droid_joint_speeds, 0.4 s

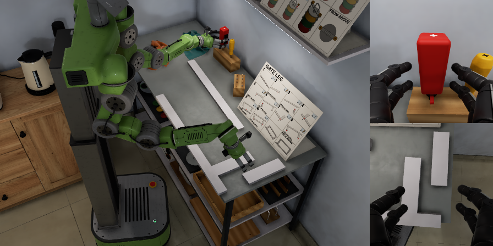R joints 13 -24 81 51 50 -111 90, 551 -248 159, 34 16 -93, 42 -91 0, 90, tips 18 -53 147, 18 53 146, -18 53 147, -18 -53 146. L joints 47 12 37 34 81 -27 18, 632 654 158, 89 40 -24, 41 -91 -1, 67, tips 18 42 146, 18 -42 146, -18 -42 146, -18 42 147. Torso joints 737. Base. Camera 216 -1224 1463, 7 68 -73, 99 -11 -1

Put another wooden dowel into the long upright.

[0.00, 0.01, 0.00, -0.01, 0.00, 0.00, 0.00, 0.29, 0.000, 0.000, 0.000, 0.000, 0.000, 0.000, 0.000, 0.000, 0.000, 0.000, 0.000, 0.000, 0.11, -0.64, 0.51, 0.28, -0.17, -0.17, 0.28, 0.47, 0.000, 0.000, 0.000, 0.000, 0.000, 0.000, 0.000, 0.000, 0.000, 0.000, 0.000, 0.000, 0.000, 0.000, 0.000, 0.000]
